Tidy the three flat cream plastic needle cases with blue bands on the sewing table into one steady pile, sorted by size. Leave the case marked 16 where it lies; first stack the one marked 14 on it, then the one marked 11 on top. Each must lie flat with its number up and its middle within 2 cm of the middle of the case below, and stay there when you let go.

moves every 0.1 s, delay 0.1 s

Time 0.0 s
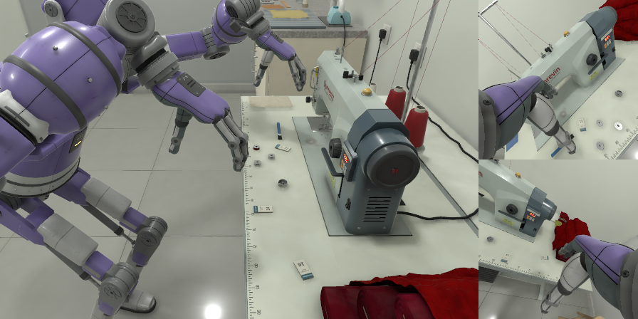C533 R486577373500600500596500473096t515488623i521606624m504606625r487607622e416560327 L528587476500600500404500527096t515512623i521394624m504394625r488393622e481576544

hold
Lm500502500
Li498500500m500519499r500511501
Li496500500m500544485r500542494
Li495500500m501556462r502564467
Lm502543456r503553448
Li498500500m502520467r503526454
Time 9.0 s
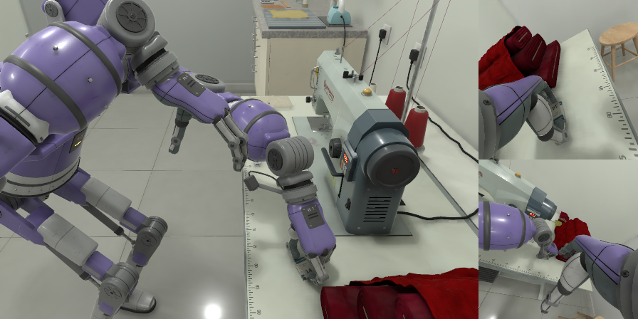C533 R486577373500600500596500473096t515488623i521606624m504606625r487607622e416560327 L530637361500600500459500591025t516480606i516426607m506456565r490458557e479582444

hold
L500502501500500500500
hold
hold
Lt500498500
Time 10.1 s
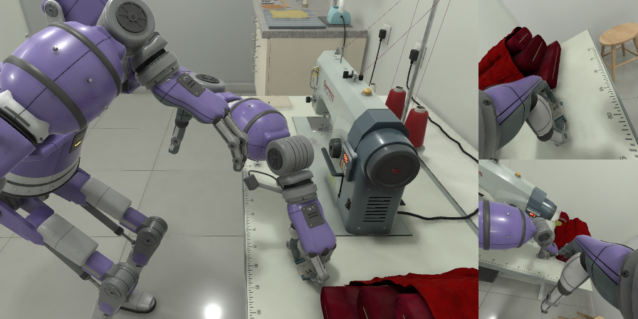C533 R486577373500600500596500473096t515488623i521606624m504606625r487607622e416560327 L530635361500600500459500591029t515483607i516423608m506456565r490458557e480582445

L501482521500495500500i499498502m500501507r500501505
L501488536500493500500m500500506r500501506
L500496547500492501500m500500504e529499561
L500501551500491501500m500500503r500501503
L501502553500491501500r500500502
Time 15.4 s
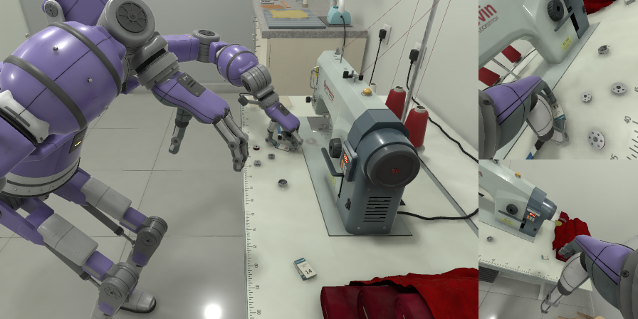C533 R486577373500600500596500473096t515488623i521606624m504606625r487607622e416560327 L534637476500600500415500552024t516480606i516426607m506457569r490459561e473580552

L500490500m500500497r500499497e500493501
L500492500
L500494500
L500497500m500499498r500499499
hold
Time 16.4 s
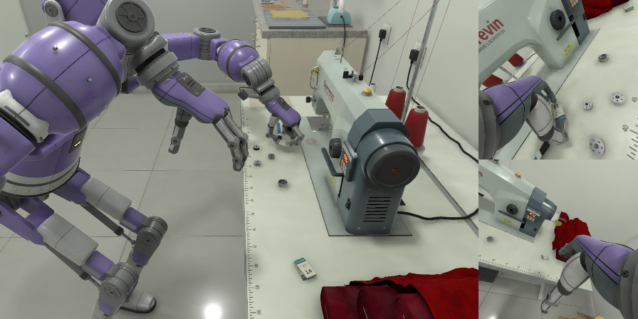C533 R486577373500600500596500473096t515488623i521606624m504606625r487607622e416560327 L534632471500600500416500554025t516480606i517426607m506456564r490458557e477579548

L499500454500507500500
L499500450500508500500e526502466
L499499448500509500500e525501463
L499498448500509500500e523502460
L499499447500509500500e520503460
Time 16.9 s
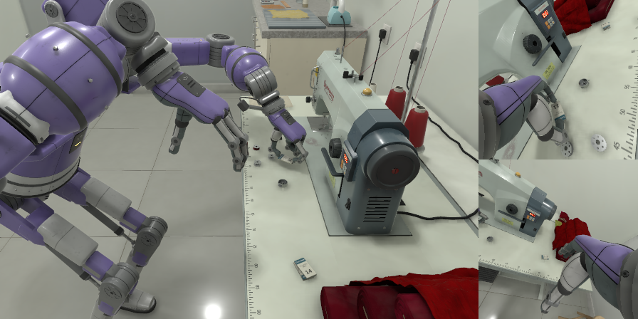C533 R486577373500600500596500473096t515488623i521606624m504606625r487607622e417560327 L533632448500600500423500564025t516480606i517426607m506456564r490458557e487581534

L498499447500509500500e518502458
L498499447499509499500e515501458
L499499447499509499500
L499499448500509500500
L499499448500509500500
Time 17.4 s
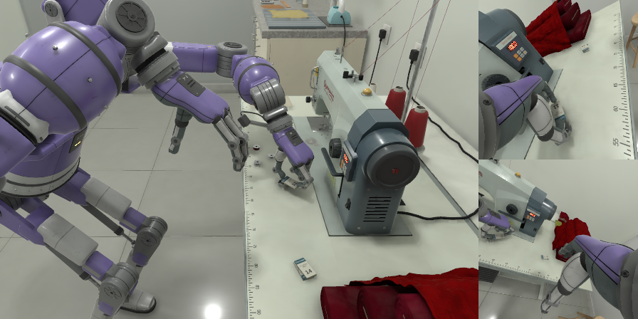C533 R486577373500600500596500473096t515488623i521606624m504606625r487607622e416560327 L532631420500600500435500576025t516480606i517426607m506456564r490458557e496582511

L499499448499509499500
L498499448499509499500e501499452
L499498449500509500500e497497451
L499498448500509500500e493498448
L499499448499508499500e489500446
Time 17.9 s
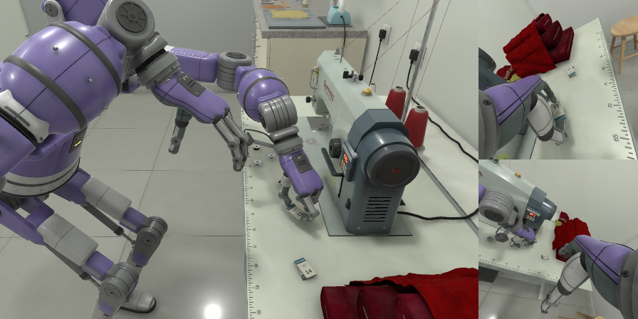C533 R486577373500600500596500473096t515488623i521606624m504606625r487607622e416560327 L531631393500600501448499586025t516480606i517426607m506456564r490458557e497582485

L499499449499507499500e484499444
L499499453499505499500
L500500459500503499500
L500505469
L499511480
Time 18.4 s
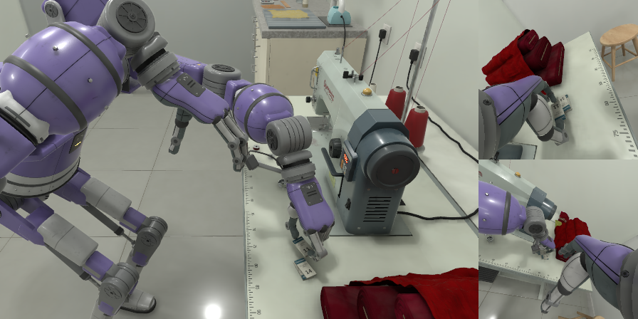C533 R486577373500600500596500473096t515488623i521606624m504606625r487607622e417560327 L530630367500600500459500591025t516480606i517426607m506456564r490458557e487581455

L501513490499500500500
L501511496
L501508499
L501506500500500499500
hold
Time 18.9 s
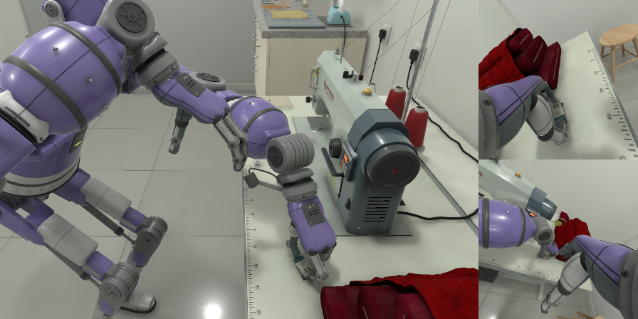C533 R486577373500600500596500473096t515488623i521606624m504606625r487607622e417560327 L530636361500600500459500591025t516480606i517426607m506456564r490458557e480582444

hold
Lt500498500i500503499
L500501500t500499500i500501500
L500500500t500501500i500499500
L500499500t498501500i500498500
L500495500t498502500i500497500
L499490501t499506504i499494504m500501503r500501503
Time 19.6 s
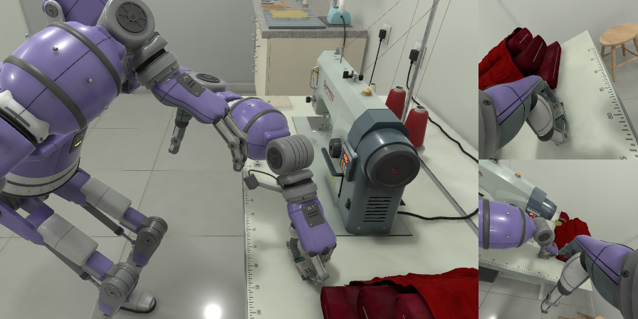C533 R486577373500600500596500473096t515488623i521606624m504606625r487607622e417560327 L530635361500600500459500591027t515482606i517424607m506456564r490458557e480582444

L497483502t500510511i498490512m500500506r500501505
L495476503t501512516i499486518m500501507r500502506
L489471505t500513513i500490513m500500506r500501505
L482471508t501509508m500500504r500501504e519485525
L482474509t501506503i500497501m500500503
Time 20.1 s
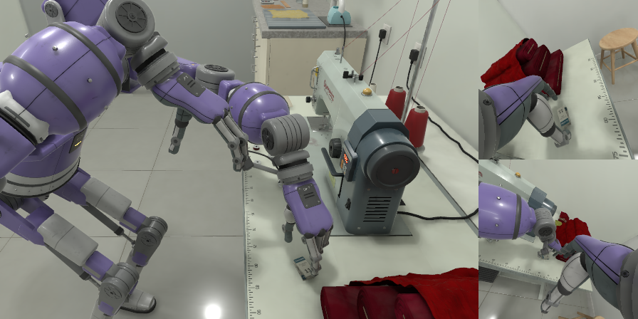C533 R486577373500600500596500473096t515488623i521606624m504606625r487607622e417560327 L527624363501600500459501591049t515497623i515408625m506457572r490460564e485579451

L485479508t502503501
L489486505t500502500r500500501
L493490503e503492507
Le501493502
Lt499500500
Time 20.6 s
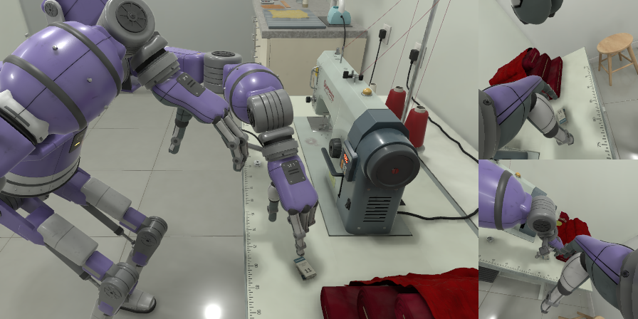C533 R486577373500600500596500473096t515488623i521606624m504606625r487607622e416560327 L521616366501600500459501591056t516502625i515405625m506457574r490460566e491572460

L500500500
hold
hold
hold
hold
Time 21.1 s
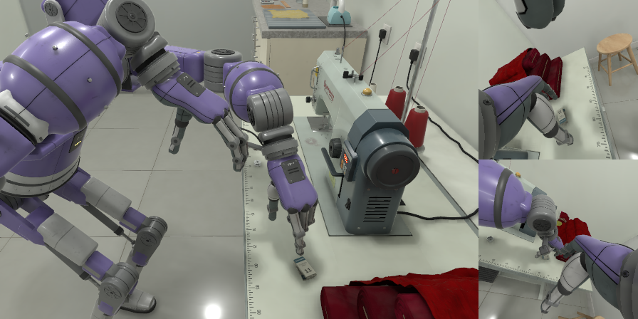C533 R486577373500600500596500473096t515488623i521606624m504606625r487607622e416560327 L521616366500600500459500591055t515501625i515405625m506457574r490460566e491572460

hold
hold
hold
hold
hold
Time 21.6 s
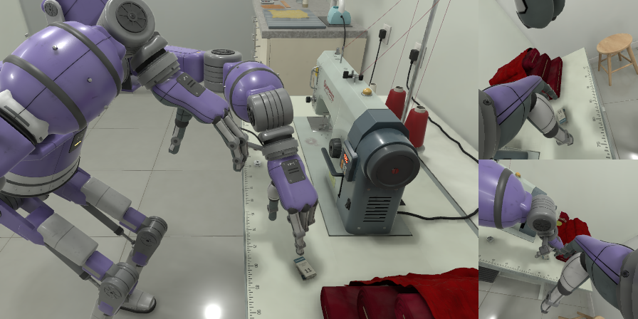C533 R486577373500600500596500473096t515488623i521606624m504606625r487607622e416560327 L521616366500600500459500591055t515501625i515405625m506457574r490460566e491572460

done
